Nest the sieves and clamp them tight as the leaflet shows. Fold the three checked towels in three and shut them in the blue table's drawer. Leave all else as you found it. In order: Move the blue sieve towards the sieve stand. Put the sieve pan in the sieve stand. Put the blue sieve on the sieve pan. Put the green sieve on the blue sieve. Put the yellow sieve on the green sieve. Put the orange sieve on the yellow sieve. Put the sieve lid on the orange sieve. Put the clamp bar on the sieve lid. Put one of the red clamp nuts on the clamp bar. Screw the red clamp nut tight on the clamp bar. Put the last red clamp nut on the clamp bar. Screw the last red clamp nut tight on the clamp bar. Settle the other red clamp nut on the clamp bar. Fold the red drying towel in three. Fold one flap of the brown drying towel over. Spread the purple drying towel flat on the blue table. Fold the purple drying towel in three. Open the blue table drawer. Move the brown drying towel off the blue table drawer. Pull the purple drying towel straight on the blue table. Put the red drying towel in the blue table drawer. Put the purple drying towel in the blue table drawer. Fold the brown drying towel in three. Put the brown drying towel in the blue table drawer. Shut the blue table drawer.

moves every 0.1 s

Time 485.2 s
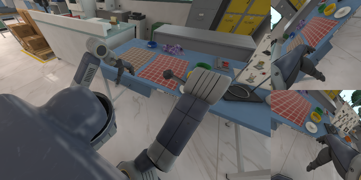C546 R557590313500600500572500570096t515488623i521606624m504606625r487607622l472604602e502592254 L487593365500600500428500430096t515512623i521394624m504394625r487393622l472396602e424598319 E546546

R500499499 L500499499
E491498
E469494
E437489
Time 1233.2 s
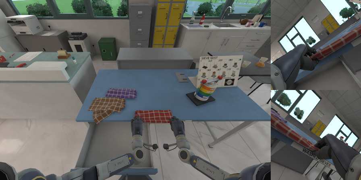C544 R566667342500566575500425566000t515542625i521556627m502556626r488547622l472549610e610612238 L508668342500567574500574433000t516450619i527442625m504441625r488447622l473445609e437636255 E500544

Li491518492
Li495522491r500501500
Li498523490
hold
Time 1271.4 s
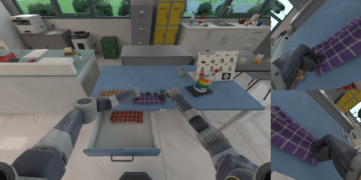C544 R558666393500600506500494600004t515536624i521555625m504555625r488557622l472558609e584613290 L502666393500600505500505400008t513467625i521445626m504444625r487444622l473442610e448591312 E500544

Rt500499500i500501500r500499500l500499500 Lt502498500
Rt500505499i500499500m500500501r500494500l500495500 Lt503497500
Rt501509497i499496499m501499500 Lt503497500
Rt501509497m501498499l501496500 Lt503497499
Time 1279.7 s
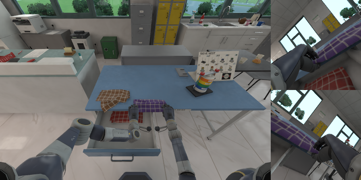C544 R558670368500567575499425567016t515534624i521563625m504565626r487560622l472562609e553637238 L502670368500567575500575433014t515466624i521437626m504436626r487440622l473438609e439611299 E500544

R501498497t500504500i500495500m500494499r500494499l500494500 L500498497t504467485i499519493m501510496
R500498496t500504500i500494500m500493499r500494499l500494500 L499498497t504470484i499519492m500510496
R500498496t500504500i500494500r500494500l501494500 L499500497i499519492l500501500
R500498497t500504500i500493500m500494500r500495500l501494500 L500500497i498520492m500509497r500502500l500502500
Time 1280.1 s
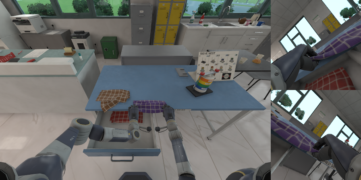C544 R558669367499567574499425567007t515538625i521559626m504560626r487555622l472556609e552637237 L502669367500566575500575434000t516453620i522439625m504440624r487443622l473441609e438611299 E500544

R501499497t500505500i500492499m500494499r500494500l500494500 L500499497
R501499497t500506500i500491498m500493499r501494499 L500499497i499521492m501510497l500502500
R500499498t500508499i499495498m500493499 L499499498t504477486i501522491m501510496r500501500
Rt500503499m500493499 Lt504476486r500501500l500501500
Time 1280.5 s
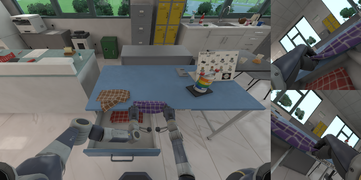C544 R558668367500567575499425567001t515539626i522556627m504555627r488548622l472549610e551637236 L502668366500567575500575433000t516453620i521439625m504441625r487445622l473443609e438611299 E500544

R500501499m500495499 Li498522491r500502500l500501500
Rt501519493i499487496m501494497r500499500 Lt502476486
Rt503533485i499481492m501491494
Rt505542476i498475488m501488492 Lm501509496
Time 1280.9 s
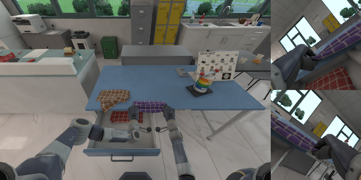C544 R558668367500567575499425567000t515541625i523555627m504554626r487548622l472549609e551637236 L502668366500567574500574433000t514452620i515439625m503442624r487447622l473444609e438611299 E500544

Rm501488493 L500499499
Rt506538478i494478489
Ri496476489m501487494
hold
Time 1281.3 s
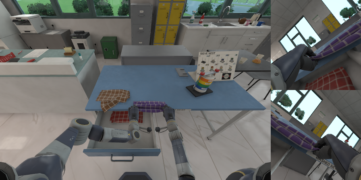C544 R558668366499567575499425567000t513544624i522554627m503555626r488548622l472549609e551637236 L502668366500567574500574433000t514452620i516439625m504442624r487447622l473444609e438611299 E500544

hold
Ri497476488
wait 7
Re505500500
hold
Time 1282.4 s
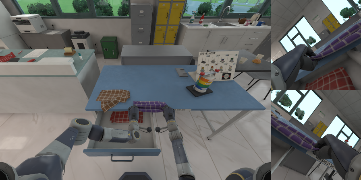C544 R558668366499567575500425567000t513544624i522554626m503555626r488547622l472549609e552637236 L502668366500567574500574433000t514452620i516439625m504442624r487447622l473444609e438611299 E500544

hold
hold
hold
hold
hold
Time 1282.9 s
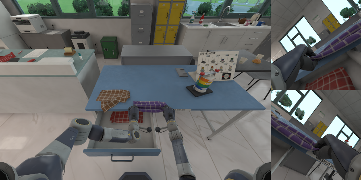C544 R558668366499567575499425567000t513544624i522554626m503555626r488547622l472549609e552637236 L502668366500567574500574433000t514452620i516439625m504442624r487447622l473444609e438611299 E500544

Re505500501
hold
hold
hold
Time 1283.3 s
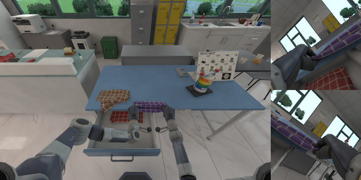C544 R558668366499567575499425567000t513544624i522554626m503555626r488547622l472549609e553637236 L502668366500567574500574433000t514452620i516439625m504442624r487447622l473444609e438611299 E500544

hold
hold
Re504500501
hold
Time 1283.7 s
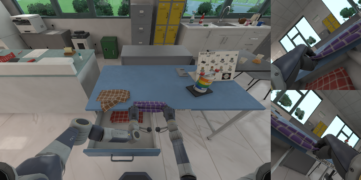C544 R558668366499567574500426567000t513544624i522554626m503555626r488547622l472549609e554637236 L502668366500567574500574433000t514452620i517439625m504442624r487447622l473444609e438611299 E500544

hold
hold
Re505500501
hold
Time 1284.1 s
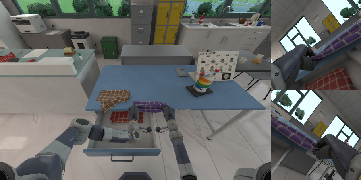C544 R558668366499567574500426567000t513544624i522554626m503555626r488547622l472549609e555637236 L502668366500567574500574433000t514452620i517439625m504442624r487447622l473444609e438611299 E500544

hold
R501500499499501500500e508499500 L500498500
R501498499 L499496500499500499500
R500494499498500500500 L499493499498500499500i503523491
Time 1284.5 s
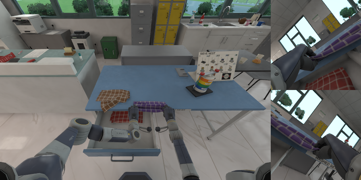C544 R558668366500568574500426568000t513544624i522554626m503555626r488547622l472549609e558637235 L502668366500568574500574432000t514452620i517439625m504442624r487447622l473444609e437611299 E500544

R500490498498500500500 L499490498497500500500
R499485497497500500500 L499486498497500501500
R499482496495500499500 L498483497496500500500l500501500
R497479495493500499500 L497479496493500500500e486488506
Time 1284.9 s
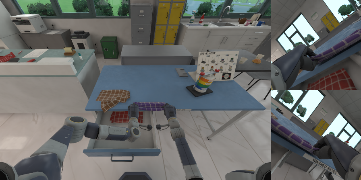C544 R558663365500571570500430571000t513544624i522554626m503555626r488547622l472549609e562636234 L502663365500571570500570429000t514452620i517439625m504442624r487447622l473444609e433608300 E500544

R496477494492500500500 L495477495492500500500e484485507
R493475492491500500500 L493476493491500500500
R490475490490500500500e503500502 L490476490489500500500
R485478486488500500500e495501503 L485478486488500500500
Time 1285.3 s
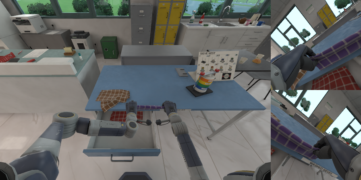C544 R554651361500582558500442582000t513544624i522554626m503555626r488547622l472549609e566636234 L498652361500582557500557418000t514452620i517439625m504442624r487447622l473445609e424602302 E500544

R479482483487500500500e491502505 L480481484488500500500
R475486481487500500500 L475485482487500500500
R472489479486500500500 L471489480486500500500
R468492479485500500500 L468493481485500500500i503523491m501509496e467481489
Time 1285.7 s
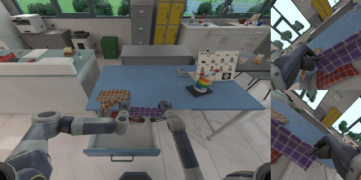C544 R543646353499592540500460592000t513544624i522554626m503555626r488547622l472549609e561637236 L487646353500592540500540408000t514452620i517439625m504442624r487447622l473445609e411596298 E500544

R467496481485500499500 L467495482485500500500
R469499484486500499500 L468498484486500500500
R472500486487500500500 L472500487487500500500i503524491
R480500490490500500500 L480500491491500501500t505475486
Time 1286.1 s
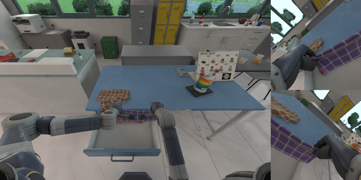C544 R530646346500598521500479598000t513544624i522554626m503555626r488547622l472549609e544637241 L474646346500598521500521402000t514452620i517439626m504443625r487447622l473445609e399589292 E500544

R489500494494500500500 L488500494495500501500i503524490m501509496e491490496
R496500497 L496500497497500500500m501510496r500501500
L500499499l500501500
Lm500511495
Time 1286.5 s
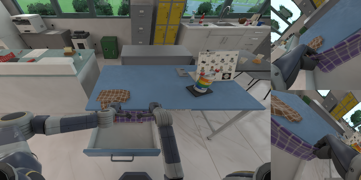C544 R528646345500598517500483598000t513544624i522554626m503555626r488547622l472549609e539636242 L472646345500599517500517401000t518451620i525440626m505443625r487447622l473445609e396586291 E500544

Lt502475485r500501500
Ll500501500
hold
hold
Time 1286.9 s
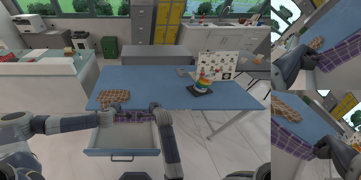C544 R528646345500598517500483598000t513544624i522554626m503555626r488547622l472549609e539636242 L472646345500599517500517401000t519451620i526440626m504444625r487448622l473447609e396586291 E500544

L500499500
hold
hold
hold
L501500499
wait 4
B500502500
